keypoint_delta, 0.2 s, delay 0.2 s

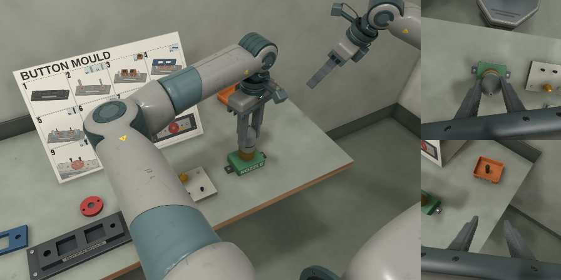R 304 582 804, -33 91 26, 62 0 79, 59. L 96 650 630, 0 100 -1, -72 0 -69, 41. Base. Camera 761, -1 72 69, 100 1 0

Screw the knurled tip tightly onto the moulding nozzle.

R500500500 L500500501497501560505500442 B500500500
